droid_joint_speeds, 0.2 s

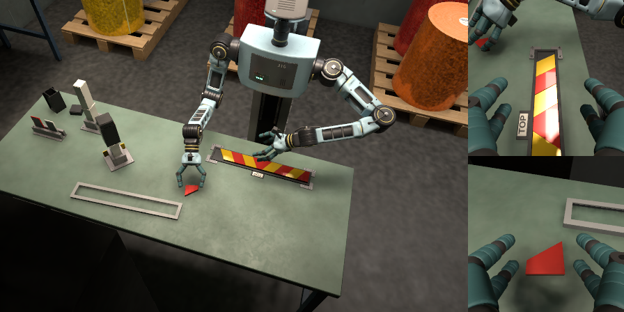R joints 4 7 -2 106 -158 57 -107, 584 -195 45, 77 26 -59, 32 -95 0, 71, tips 19 -44 131, 19 43 131, -19 43 131, -19 -43 131. L joints 62 65 -80 127 -76 41 -133, 366 42 135, 1 -79 -61, -100 -1 0, 89, tips 19 53 131, 19 -53 131, -19 -53 131, -19 53 131. Torso joints 641. Base. Camera 1286 153 1297, -58 -14 -80, -30 95 5

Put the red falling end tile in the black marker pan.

[-0.03, 0.02, -0.02, -0.08, 0.02, -0.12, -0.02, 0.36, 0.000, 0.000, 0.000, 0.000, 0.000, 0.000, 0.000, 0.000, 0.000, 0.000, 0.000, 0.000, 0.00, 0.00, 0.00, 0.00, 0.00, 0.00, 0.00, 0.20, 0.000, 0.000, 0.000, 0.000, 0.000, 0.000, 0.000, 0.000, 0.000, 0.000, 0.000, 0.000, 0.000, 0.000, 0.000, 0.00]
